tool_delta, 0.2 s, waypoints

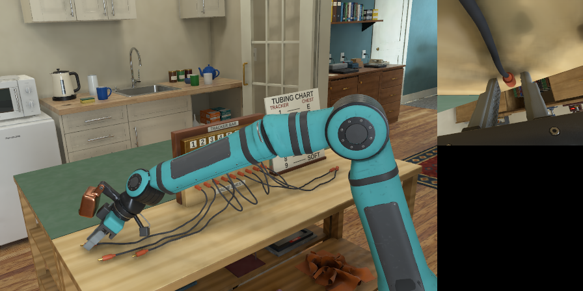R -375 552 921, -74 67 -6, 8 0 -100, 27. Base. Camera 568, -1 30 95, 100 4 0

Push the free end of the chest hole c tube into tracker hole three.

R499500500500500500473 B500499500
